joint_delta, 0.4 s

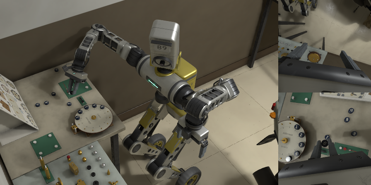R joints 121 82 -105 125 -91 73 26, 424 -304 88, 48 15 -86, 31 -95 1, 22. L joints 0 143 4 67 140 -111 -11, 325 466 334, 0 0 -100, 0 100 0, 110. Torso joints 233. Base. Camera 1021 1009 1469, -45 -55 -70, -78 62 1

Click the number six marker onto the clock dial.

R525413485606586425439478 L501499499503500502501500 T501 B500500500
